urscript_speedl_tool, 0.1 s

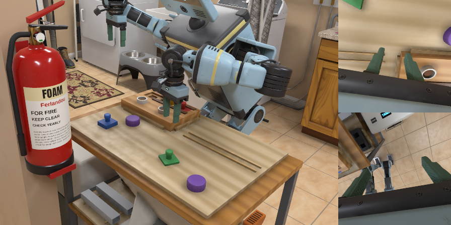R -222 399 1556, 0 100 0, -58 0 81, 110. L 33 519 1046, 0 100 1, -60 -1 80, 43. Base. Camera 1415, 2 44 90, 100 -5 0

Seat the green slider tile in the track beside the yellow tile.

speedl(in_tool([0.000, 0.000, 0.000, 0.00, 0.00, 0.00]), a=5) # right
rq_move(0) # right
speedl(in_tool([0.252, -0.316, 0.032, 0.00, 0.00, 0.00]), a=5) # left
rq_move(155) # left
set_base([0.000, 0.000, 0.00])
